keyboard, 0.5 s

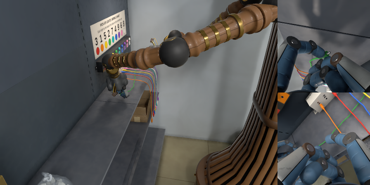R 3 509 1292, -72 69 13, 67 73 -15, 0, tips 0 25 138, 20 -2 178, 0 -24 91, -19 -1 179. L -137 618 1113, 10 91 39, -73 34 -59, 0, tips 0 -30 138, 13 3 160, 0 24 88, -13 0 160. Base. Camera 1641, -2 48 88, 100 5 0

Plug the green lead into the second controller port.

R> a29 f14 s108 k4 q18 j3 L> a8 s51 i1 e18 j1
